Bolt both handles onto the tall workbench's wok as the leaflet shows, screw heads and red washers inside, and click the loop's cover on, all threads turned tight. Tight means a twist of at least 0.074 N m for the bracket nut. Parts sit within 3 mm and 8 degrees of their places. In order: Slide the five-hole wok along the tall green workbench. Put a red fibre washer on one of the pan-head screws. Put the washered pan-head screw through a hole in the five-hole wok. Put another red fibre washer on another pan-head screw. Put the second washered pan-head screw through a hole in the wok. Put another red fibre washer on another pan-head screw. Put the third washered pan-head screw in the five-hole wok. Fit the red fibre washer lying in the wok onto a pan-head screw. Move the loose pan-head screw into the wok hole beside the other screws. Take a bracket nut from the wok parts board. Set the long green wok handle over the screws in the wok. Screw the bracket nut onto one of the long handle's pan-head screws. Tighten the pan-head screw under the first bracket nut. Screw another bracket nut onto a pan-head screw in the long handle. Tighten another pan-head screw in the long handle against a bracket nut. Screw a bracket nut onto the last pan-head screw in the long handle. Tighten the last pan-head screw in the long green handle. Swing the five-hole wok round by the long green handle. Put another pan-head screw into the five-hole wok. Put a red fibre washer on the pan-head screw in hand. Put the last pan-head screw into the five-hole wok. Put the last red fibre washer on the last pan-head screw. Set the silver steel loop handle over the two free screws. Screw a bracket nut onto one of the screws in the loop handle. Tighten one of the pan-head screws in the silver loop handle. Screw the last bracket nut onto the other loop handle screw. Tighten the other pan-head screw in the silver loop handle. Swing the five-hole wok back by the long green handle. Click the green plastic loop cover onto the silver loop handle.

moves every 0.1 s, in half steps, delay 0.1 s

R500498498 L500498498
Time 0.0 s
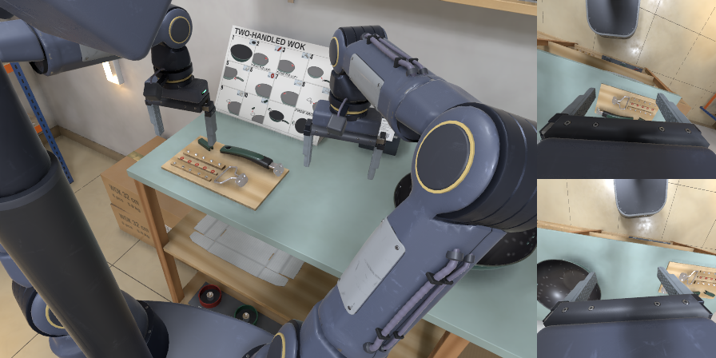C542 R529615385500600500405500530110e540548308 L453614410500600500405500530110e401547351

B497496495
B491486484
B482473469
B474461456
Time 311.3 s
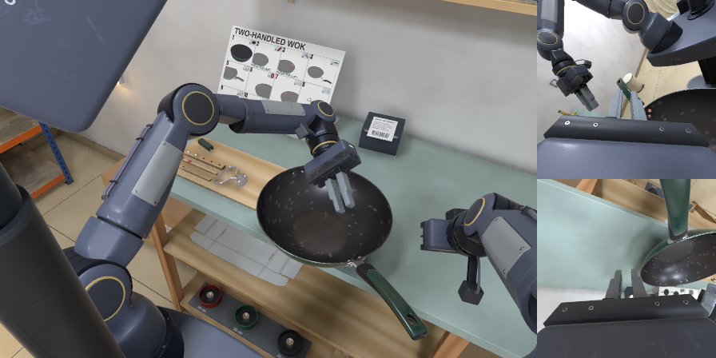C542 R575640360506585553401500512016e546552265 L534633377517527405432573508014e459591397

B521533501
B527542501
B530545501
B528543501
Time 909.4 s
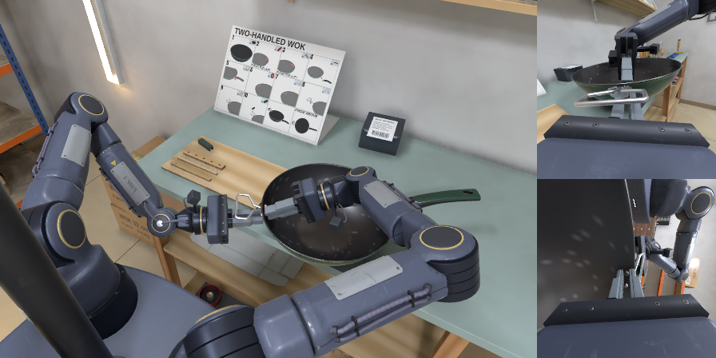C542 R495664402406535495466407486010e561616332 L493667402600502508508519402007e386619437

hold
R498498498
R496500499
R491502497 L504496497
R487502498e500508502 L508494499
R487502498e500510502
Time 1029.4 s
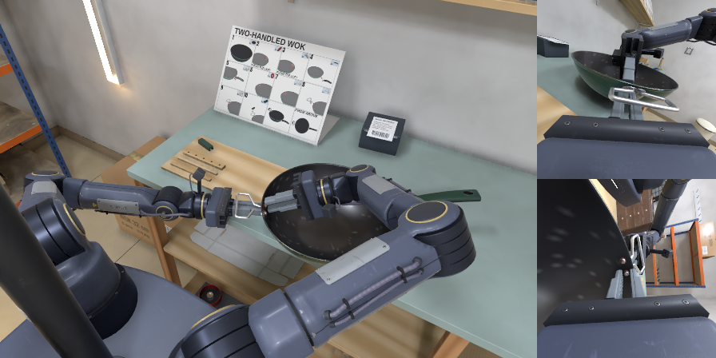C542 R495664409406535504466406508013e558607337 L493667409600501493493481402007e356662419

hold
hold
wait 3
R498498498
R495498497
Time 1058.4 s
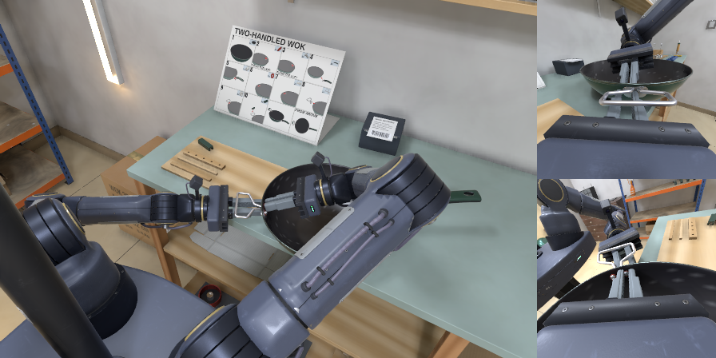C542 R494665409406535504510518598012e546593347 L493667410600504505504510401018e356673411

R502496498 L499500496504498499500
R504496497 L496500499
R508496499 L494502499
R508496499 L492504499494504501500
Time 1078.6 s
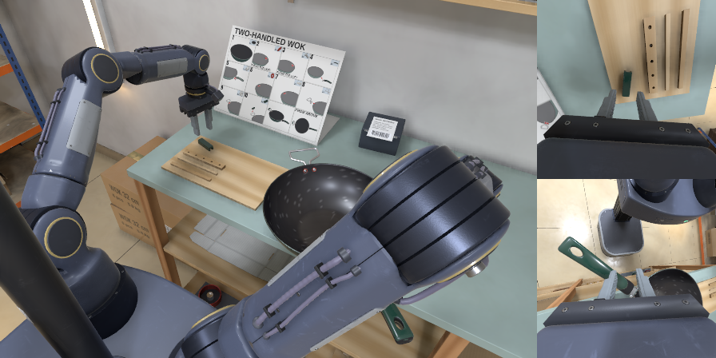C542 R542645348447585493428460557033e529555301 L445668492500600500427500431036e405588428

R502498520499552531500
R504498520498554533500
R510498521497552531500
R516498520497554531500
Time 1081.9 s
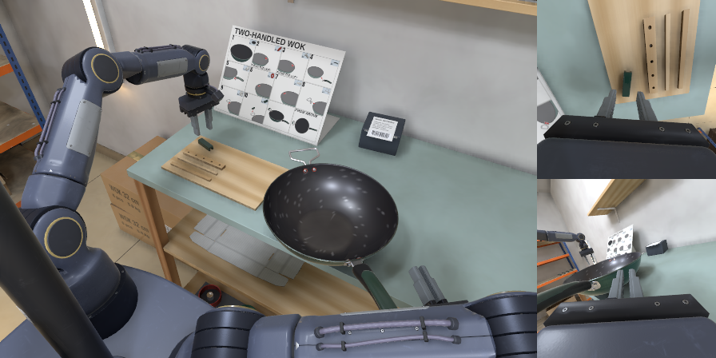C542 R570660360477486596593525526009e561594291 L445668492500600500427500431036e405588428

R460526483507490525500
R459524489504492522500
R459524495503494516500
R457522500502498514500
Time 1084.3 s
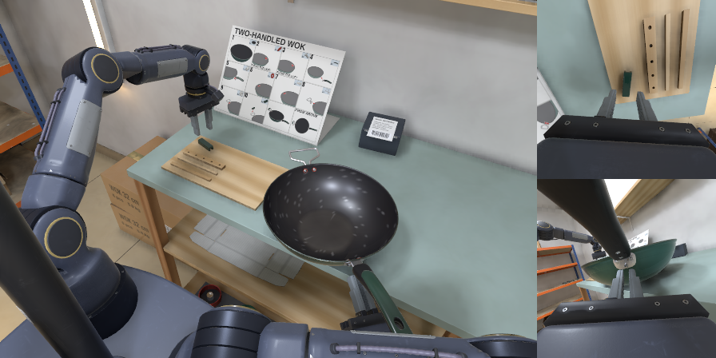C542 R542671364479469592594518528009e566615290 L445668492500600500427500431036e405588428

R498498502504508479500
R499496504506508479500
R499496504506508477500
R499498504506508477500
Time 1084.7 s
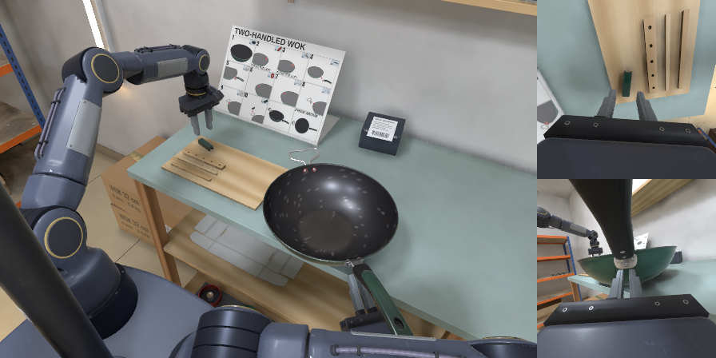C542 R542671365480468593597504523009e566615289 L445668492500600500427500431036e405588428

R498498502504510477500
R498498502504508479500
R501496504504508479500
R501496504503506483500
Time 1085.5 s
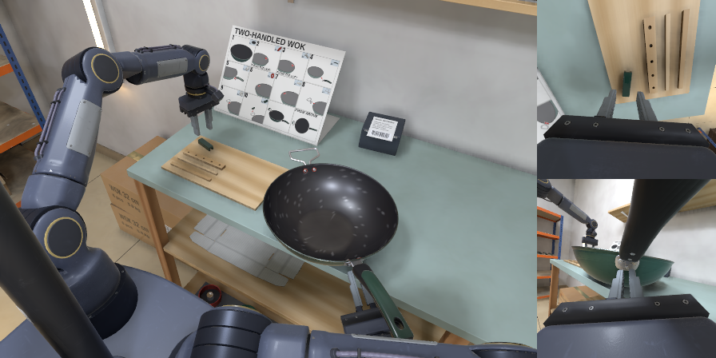C542 R542671367481468593596475512009e566616288 L445668492500600500427500431036e405588428

R498498502502504487500
R498496502502504489500
R498498500503504491500
hold
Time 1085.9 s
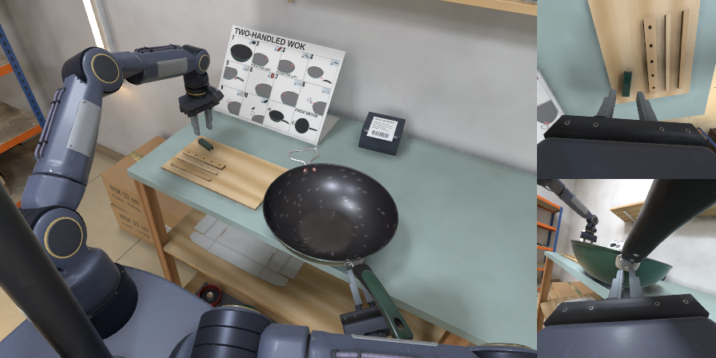C542 R542670367481468593594467508009e566616288 L445668492500600500427500431036e405588428

hold
hold
R498496502
R499496504
R497496505
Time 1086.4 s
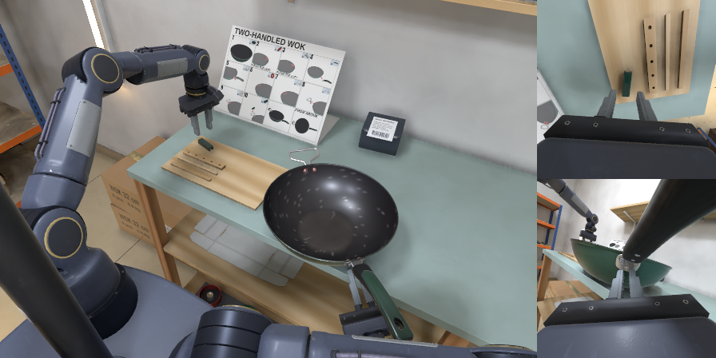C542 R542670368481468593593465507009e566616288 L445668492500600500427500431036e405588428

R496498503
R496498503
R498496502
R498496502
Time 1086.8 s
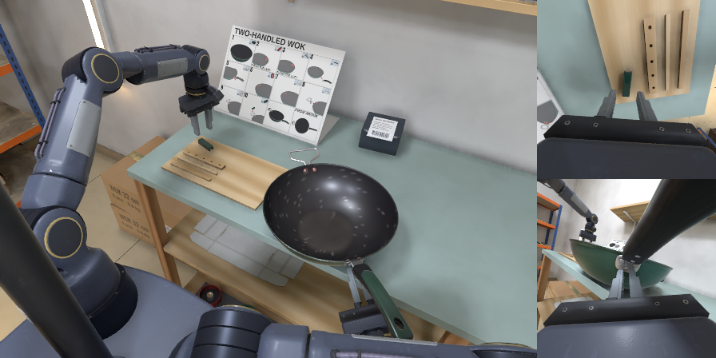C542 R542670369481468593593465507009e566616288 L445668492500600500427500431036e405588428

hold
hold
hold
hold
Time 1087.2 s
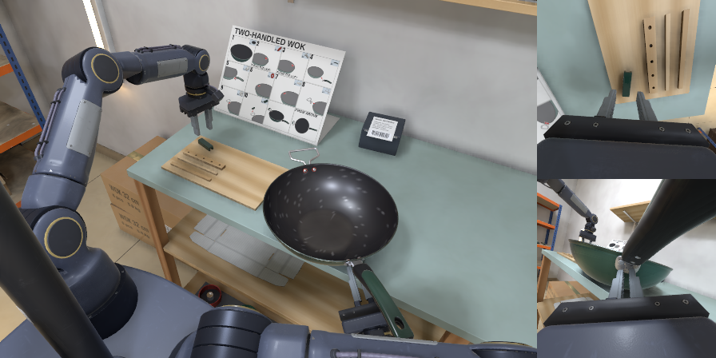C542 R542670369481468593593465507009e566616289 L445668492500600500428500431036e405588428

R496498501
R496496501
hold
hold
R498498498
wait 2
R498498500
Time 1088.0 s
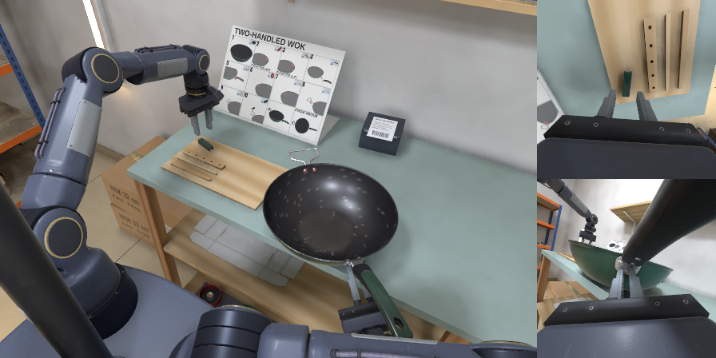C542 R542669369481468593593465507009e566616289 L445668492500600500428500431036e405588428

hold
hold
R498498500
hold
hold
R498498500500500500491
hold
R498498498
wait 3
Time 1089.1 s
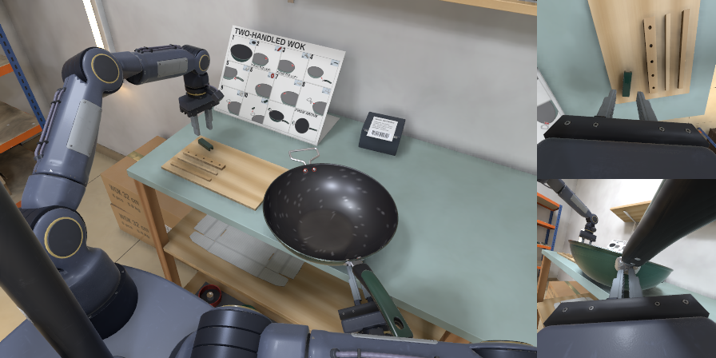C542 R542669369481468593593465507007e566615289 L445668492500600500428500431036e406588428

R498498498498498502500
R498498498497496509500
R498498498498496513500
R496498499499496514500
R496498499499496514500
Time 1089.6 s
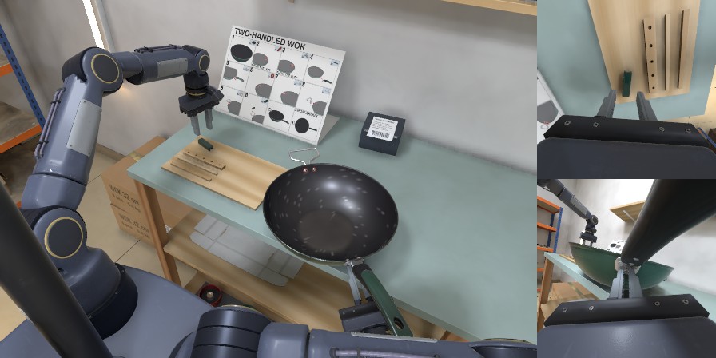C542 R542669369481469593595469509007e566615289 L445668492500600500428500431036e405588428

R498500498497494515500
R498500500498496511500
R498500500499498506500
hold
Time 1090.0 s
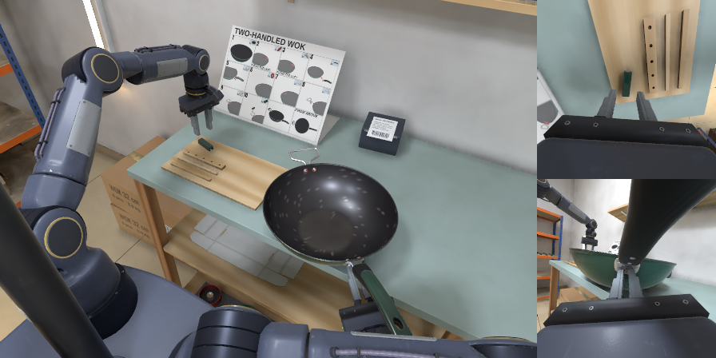C542 R541669369480468593597478513008e566615290 L445668492500600500427500431036e405588428

hold
R498498498497498507500
R498500498497494515500
R498498498497492519500
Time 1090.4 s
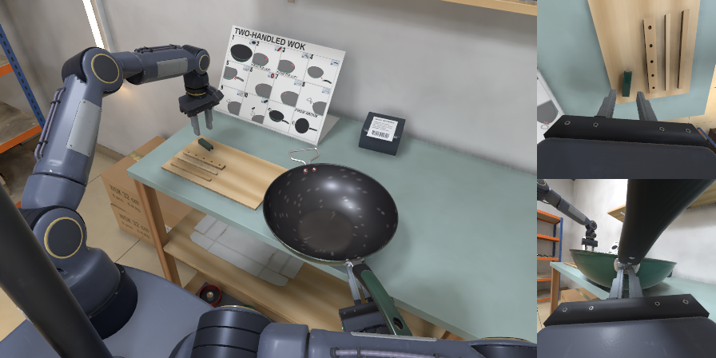C542 R541669369481468593597481514008e566615290 L445668492500600500427500431036e406588428

R498498498497494517500
R498498498498496511500
hold
hold
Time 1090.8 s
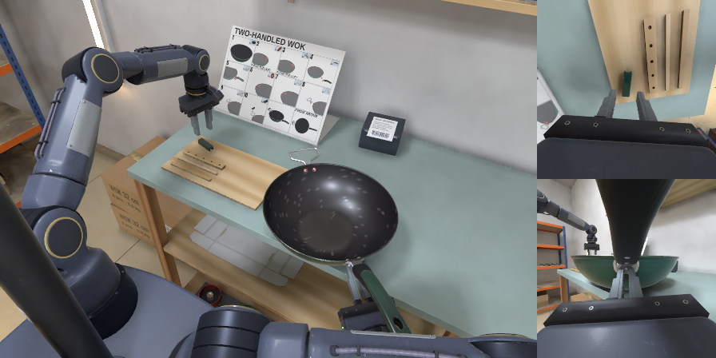C542 R541669369480468593598491518008e566615290 L445668492500600500427500431036e405588428

R498498500500502500510
R498498500500502500504
R498500498500500500500
R499502494
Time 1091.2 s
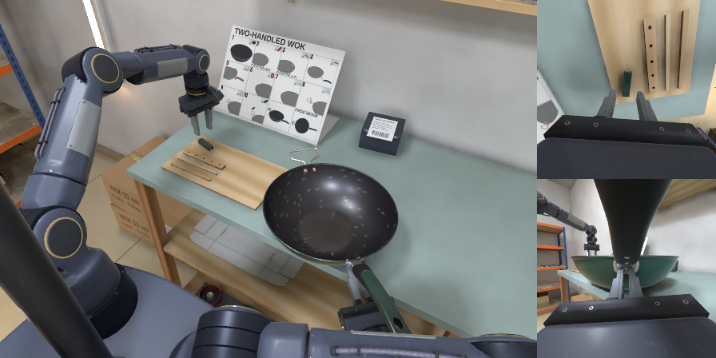C542 R541669369480468593598492518008e566615290 L445668492500600500427500431036e405588428

R502504487
R502506479499498506500
R502506475498496511500
R500504476495494519500
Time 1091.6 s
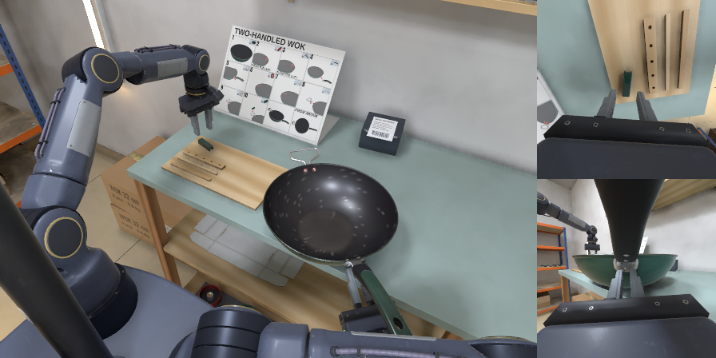C542 R542670367480468593598493519012e566615289 L445668492500600500428500431036e405588428

R498500480494490523500
R494496487493488530500
R490492492492486532503
R489490496492488532500
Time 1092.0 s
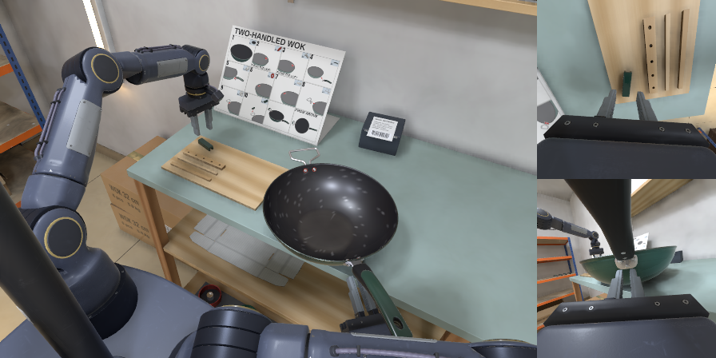C542 R542671363479469593596510525012e566614289 L445668492500600500428500431036e405588428

R489490496492488532500
R489492496492486532500
R489492496491486530503
R491492496492490524495
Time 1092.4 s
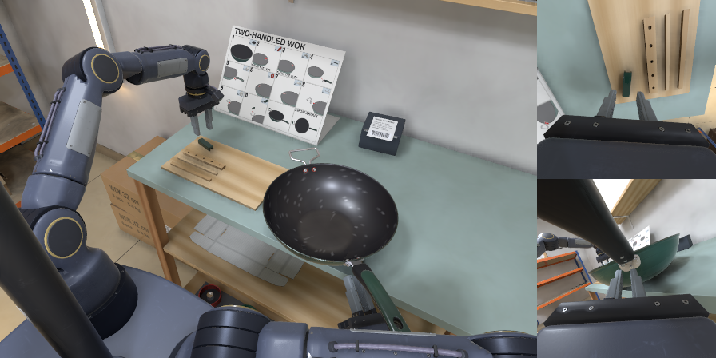C542 R540669362477470593588534532015e566612290 L445668492500600500427500431036e406588428

R493494495495494517500
R495496497498496511500
hold
hold
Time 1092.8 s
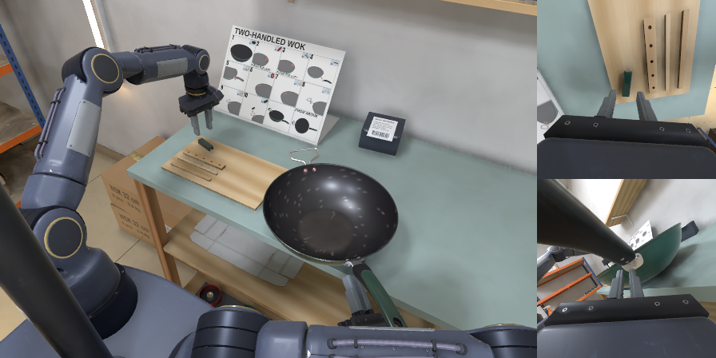C542 R538668362476471593581547535010e566610291 L445668492500600500427500431036e406588428

R499498504
R497496509
R496494511
R496494509
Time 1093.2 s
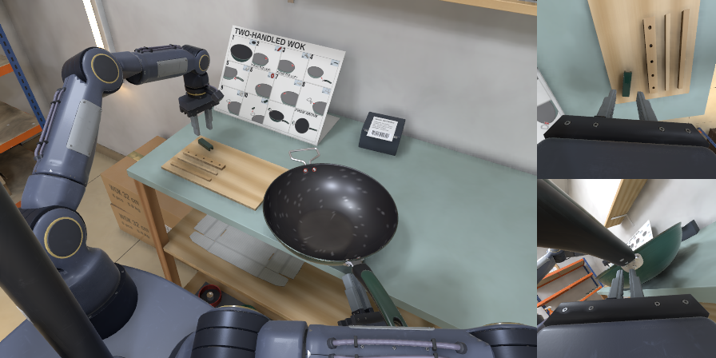C542 R538668363476471593581547536010e566610291 L445668492500600500427500431036e405588428

R496494509
R496494509
R497496507
R497496505
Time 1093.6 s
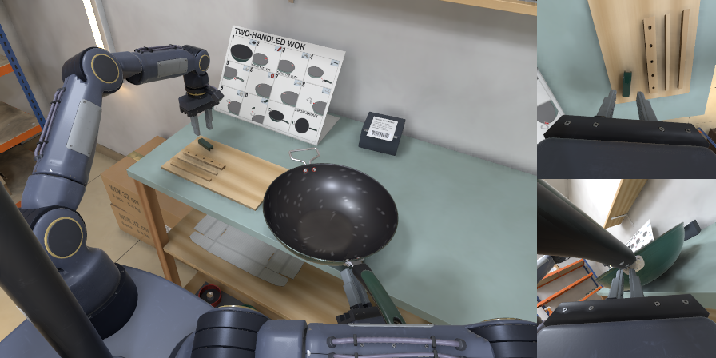C542 R538667365476471593581547536010e566609292 L445668492500600500427500431036e405588428

hold
R498498500
hold
hold
R498498500
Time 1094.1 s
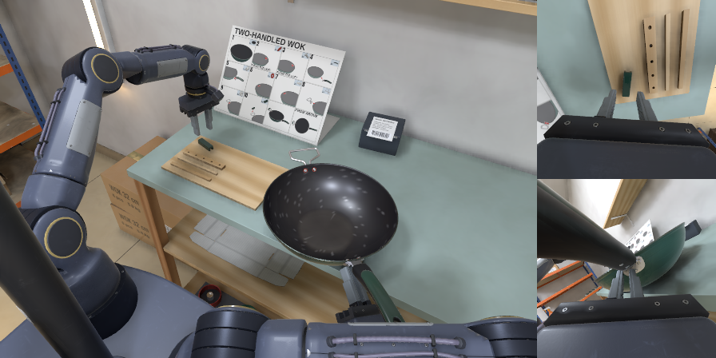C542 R538667366476471593581547536010e566609293 L445668492500600500427500431036e405588428

hold
R498496502
hold
R496498503
R496498503
hold
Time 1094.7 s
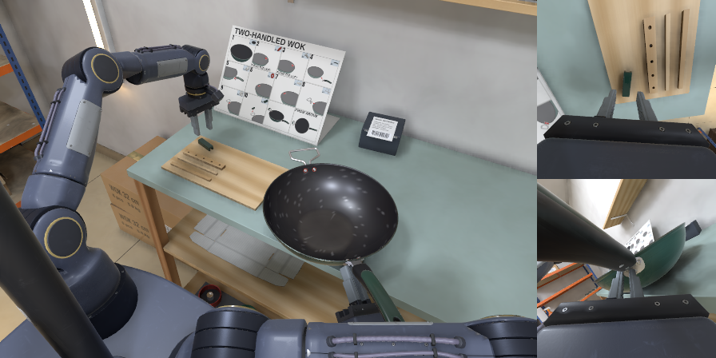C542 R538667366476471593581547536010e566609293 L445668492500600500427500431036e405588428

R498498498
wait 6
R497498496
R497498496500500498500
hold
hold
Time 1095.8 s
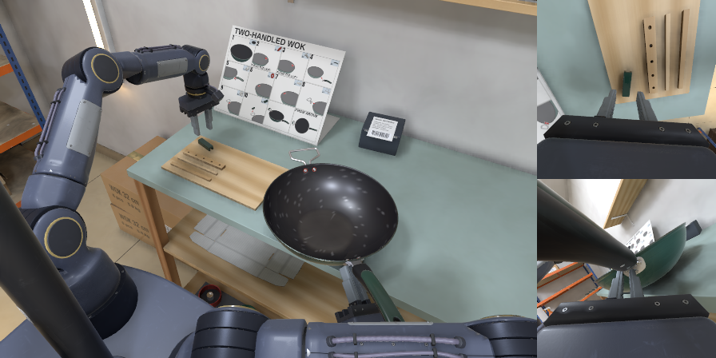C542 R537666366476471593581547536010e566609293 L445668492500600500427500431036e405588428

R498498500
hold
R498498502
hold
R498498498
hold
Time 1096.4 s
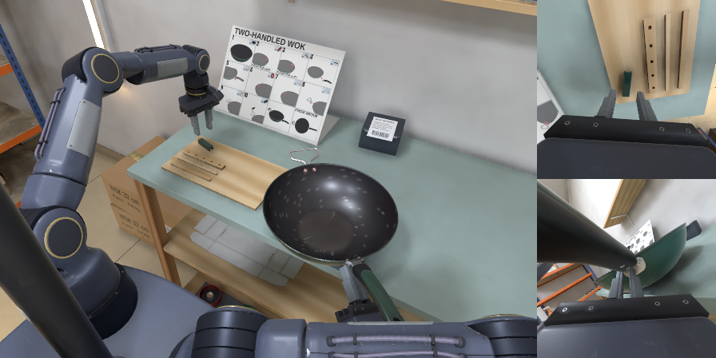C542 R537666366476471593581547536010e566609293 L445668492500600500427500431036e405588428

hold
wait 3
R499502494
R502504489
R505508483
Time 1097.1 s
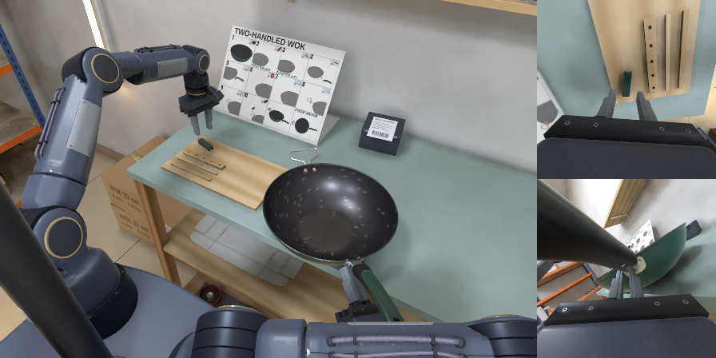C542 R537667366476471593581547536010e565609293 L445668492500600500427500431036e405588428

R508512478
R518518476500500502500
R531522478
R544516482
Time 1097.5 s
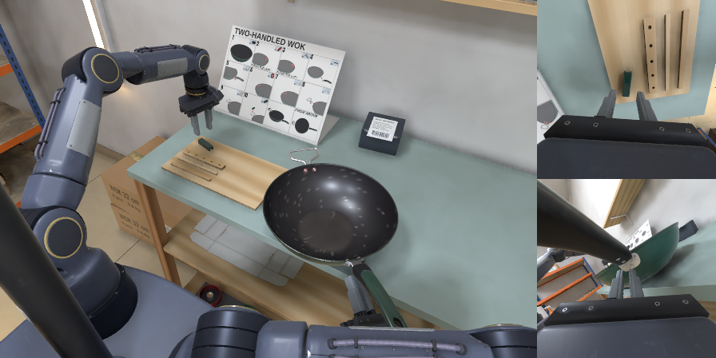C542 R540670362476471593581547536010e566611291 L445668492500600500427500431036e405588428

R551510481498500498500
R554498482495498497500
R554490482495498495500
R553480488496500491500
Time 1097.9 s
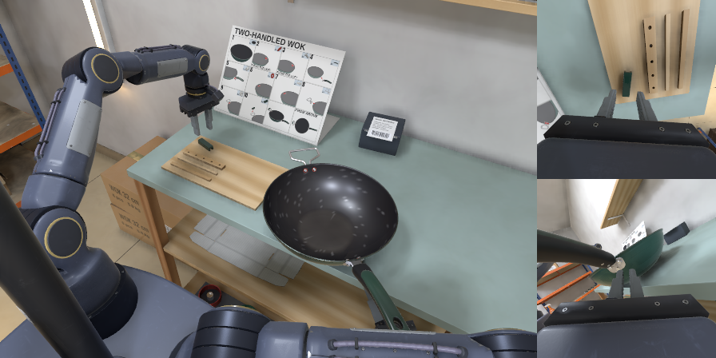C542 R551671358475473593581547536010e565611290 L445668492500600500427500431036e405588428

R554474492496502487500
R551466499497502482500
R549464503496502480500
R543464513495506474500
